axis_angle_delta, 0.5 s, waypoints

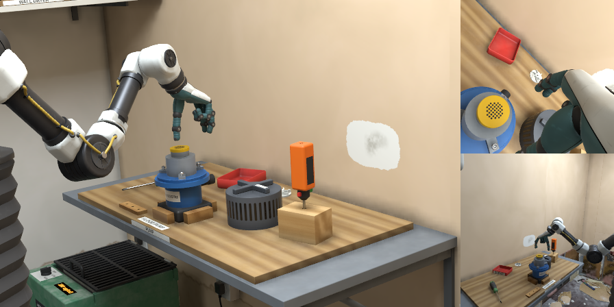R 557 -341 248, 0 1 -100, 95 -32 -1, 90, tips 15 -6 124, 24 99 125, 6 99 125, -10 40 66, -22 39 60. Base. Camera -1123 -1270 640, 87 43 -23, 43 -90 -7

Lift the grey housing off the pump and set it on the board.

position: 1.0 4.9 -0.1; rotation: -1.00 0.06 -0.01 0.7; gripper: 9.3; thumb: 0.0 0.0 0.0; index: 0.0 0.1 0.0; middle: 0.0 0.2 0.0; ring: 0.0 0.0 0.0; little: 0.0 0.0 0.0
base: 0.0 0.0 0.0
